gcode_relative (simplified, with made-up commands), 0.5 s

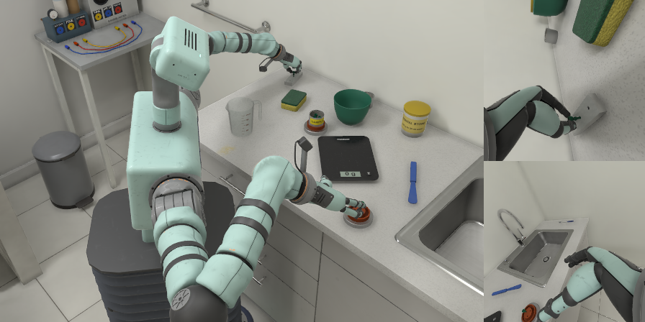R 395 -241 296, 49 68 -54, 65 -70 -29, 81, tips 13 -10 103, 18 89 104, 3 90 105. L 482 726 40, 19 52 -83, -94 35 0, 2, tips 13 -30 104, 13 -51 105, 6 -37 61. Base. Camera 127 -990 1031, 6 77 -64, 99 -11 -4

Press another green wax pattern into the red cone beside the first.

T2 G91 G1 X-0.2 Y-0.1 Z21.2 A0.0 B0.0 C0.0 S0.3
